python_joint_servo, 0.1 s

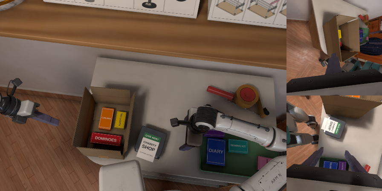R joints 85 69 -78 132 94 -90 -8, 342 -238 207, 4 11 -99, 95 -32 1, 92. L joints 73 54 -60 79 113 -99 12, 477 250 249, -17 -55 -82, -24 -78 58, 0. Torso joints 372. Base. Camera 124 -26 1239, 37 -8 -92, -19 -98 1
right.servo_j([1.484, 1.204, -1.366, 2.312, 1.641, -1.565, -0.137])
right.gripper.move(0.092)
left.servo_j([1.280, 0.938, -1.040, 1.385, 1.967, -1.733, 0.209])
left.gripper.move(0.000)
torso.move(0.372)
base.move(0.000, 0.000, 0.000)

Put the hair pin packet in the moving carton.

right.servo_j([1.412, 1.473, -1.371, 2.358, 1.618, -1.525, -0.352])
right.gripper.move(0.088)
left.servo_j([1.280, 0.938, -1.040, 1.385, 1.966, -1.733, 0.209])
